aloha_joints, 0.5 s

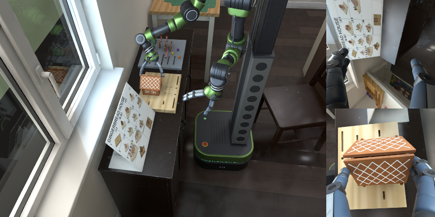R joints -17 33 40 38 -105 8, 542 59 942, 2 51 -86, 100 -5 0, 126, tips 0 -75 145, 12 70 148, -12 69 147. L joints 71 -24 137 0 -105 -71, 250 450 1098, 68 10 -73, -74 8 -67, 126, tips 0 75 145, 12 -74 147, -12 -74 147. Torso joints 826. Base. Camera 272 1378 2161, 10 -64 -76, -99 -10 -5
[1.241, -0.418, 2.392, 0.002, -1.837, -1.240, 1.00, 0.000, 0.075, 0.145, 0.012, -0.074, 0.147, -0.012, -0.074, 0.147, -0.299, 0.572, 0.693, 0.655, -1.825, 0.133, 1.00, 0.000, -0.075, 0.145, 0.012, 0.070, 0.148, -0.012, 0.069, 0.147, 0.826, 0.000, 0.000, 0.000]

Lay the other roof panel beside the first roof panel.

[1.241, -0.418, 2.392, 0.002, -1.837, -1.240, 1.00, 0.000, 0.075, 0.145, 0.012, -0.074, 0.147, -0.012, -0.074, 0.147, -0.300, 0.573, 0.690, 0.654, -1.821, 0.132, 1.00, 0.000, -0.085, 0.139, 0.012, 0.083, 0.142, -0.012, 0.082, 0.142, 0.826, 0.000, 0.000, 0.000]
